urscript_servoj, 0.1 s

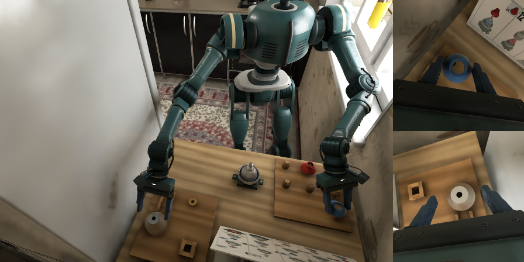R joints 52 40 -22 46 -143 58 7, 660 -557 100, 58 -22 -79, -35 -94 0, 88. L joints 71 4 -80 50 -142 64 61, 690 52 77, 59 8 -80, 12 -99 -1, 57. Torso joints 436. Base. Camera 987 -394 820, -68 0 -73, 6 100 -6
servoj([0.9136, 0.7040, -0.3797, 0.8014, -2.4980, 1.0079, 0.1287]) # right
rq_move(51) # right
servoj([1.2331, 0.0765, -1.3909, 0.8761, -2.4802, 1.1162, 1.0637]) # left
rq_move(123) # left
set_torso([0.436])
set_base([0.000, 0.000, 0.0000])

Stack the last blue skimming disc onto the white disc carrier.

servoj([0.9142, 0.7036, -0.3797, 0.7998, -2.4979, 1.0074, 0.1279]) # right
servoj([1.2373, 0.1130, -1.3982, 1.0324, -2.4520, 1.1305, 0.9983]) # left
rq_move(137) # left
set_base([0.000, 0.000, -0.0002])
